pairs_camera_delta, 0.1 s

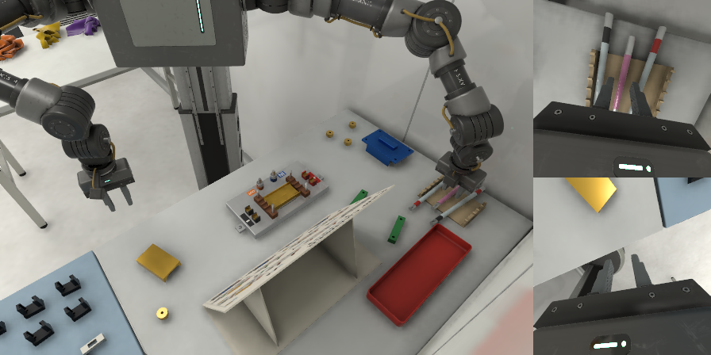R -374 65 872, 2 68 73, -89 34 -29, 32. L 537 36 988, 23 54 81, 60 58 -55, 30. Base. Camera 797, -2 -68 -73

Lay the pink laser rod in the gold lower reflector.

R: position x=+0 y=+0 z=+0 | L: position x=+1 y=+9 z=+10 rotation rx=+0.1 ry=+0.2 rz=-0.2 | base forward=+0 left=+0 turn_left=+0.0
